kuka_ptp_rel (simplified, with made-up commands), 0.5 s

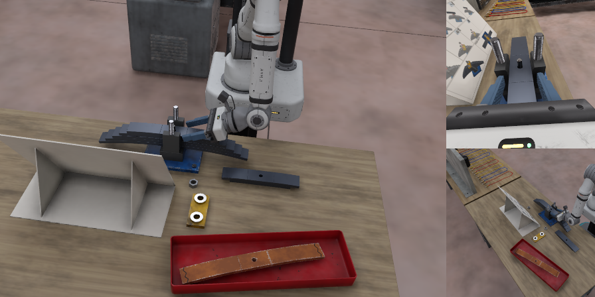R joints -9 32 136 -75 69 -12, 413 -147 106, -1 -92 -40, -100 1 -1, 58. Torso joints 480. Base. Camera 1531 17 1059, -74 -4 -67, -10 99 6

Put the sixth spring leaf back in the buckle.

PTP_REL {A1 -2.06, A2 -3.88, A3 -0.70, A4 3.56, A5 1.57, A6 -4.60}
